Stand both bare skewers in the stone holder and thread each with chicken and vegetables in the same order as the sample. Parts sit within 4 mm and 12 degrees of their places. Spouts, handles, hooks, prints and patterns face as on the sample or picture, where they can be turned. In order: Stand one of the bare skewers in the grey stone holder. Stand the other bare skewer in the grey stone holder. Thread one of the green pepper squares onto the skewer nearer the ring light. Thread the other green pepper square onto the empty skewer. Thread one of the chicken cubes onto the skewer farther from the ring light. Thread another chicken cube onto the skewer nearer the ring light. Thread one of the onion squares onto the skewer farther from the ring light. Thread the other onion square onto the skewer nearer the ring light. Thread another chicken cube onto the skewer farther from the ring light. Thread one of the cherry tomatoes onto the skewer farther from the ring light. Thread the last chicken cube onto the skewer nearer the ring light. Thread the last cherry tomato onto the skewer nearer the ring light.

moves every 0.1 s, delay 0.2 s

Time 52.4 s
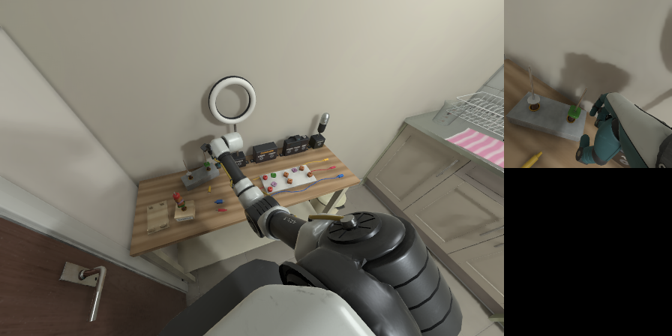C547 R455650396476597489455498589023t517520606i517574607m506543574r490541565l478540558e509615309 E464547

R555507491500508501500
R556508493500508500500
R556509495500508500500
R557510497499508500500
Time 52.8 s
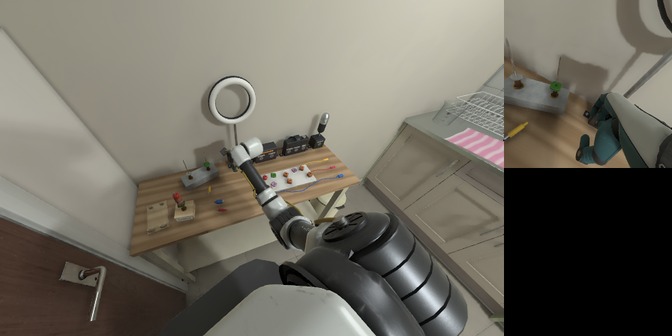C547 R476652394475596493464497593023t517521606i517574607m506543574r490541566l479540559e528623304 E464547

R556510499499508500500
R556509501499508500500
R554509501499508499500
R549508501499507499500
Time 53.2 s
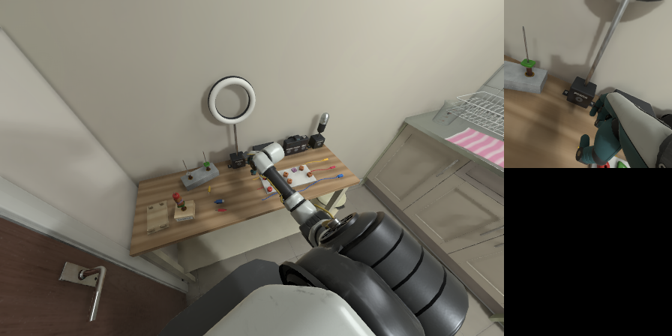C547 R499657393474596495475498597023t517521606i517574607m506543574r490541566l479540559e550623300 E464547

R542508500500506499500
R534506500500505500500
R527505500500504500500
R519503500499503499500
